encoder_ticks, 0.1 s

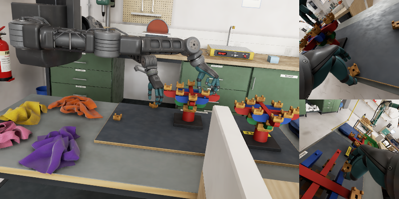R joints 89 -6 -90 36 -113 59 -141, 742 56 202, -1 0 -100, 99 16 -1, 32, tips 15 21 124, 23 67 126, 6 67 125, -10 42 56. L joints 27 66 -47 120 61 -50 4, 460 222 57, 0 0 -100, -73 68 0, 70, tips 15 -4 125, 24 -89 126, 7 -89 125, -10 -40 66. Torso joints 337. Base. Camera 783 -1106 549, -24 91 -34, 96 28 7
3056,1985,1030,2457,765,2718,438,32,15,21,124,23,67,126,6,67,125,-10,42,56,2361,2800,1516,3416,2738,1482,2093,70,15,-4,125,24,-89,126,7,-89,125,-10,-40,66,337,0,0,2048

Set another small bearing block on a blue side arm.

3045,1994,1041,2459,778,2696,405,17,16,33,122,23,61,124,6,61,123,-10,42,56,2361,2799,1516,3416,2737,1482,2094,71,15,-4,125,24,-90,126,7,-90,126,-10,-40,65,337,0,0,2048
